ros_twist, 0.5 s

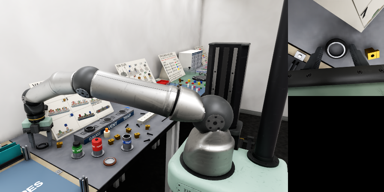R 175 -695 15, 0 0 -100, -65 76 0, 62. Base. Camera 582 109 494, -81 -50 -31, -53 85 -1

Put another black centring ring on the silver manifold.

twist: {linear: {x: -0.001, y: 0.001, z: 0.000}, angular: {x: 0.00, y: 0.00, z: -0.02}}
gripper: {position: 0.041}
cmd_vel: {linear: {x: 0.000, y: 0.000}, angular: {z: 0.000}}
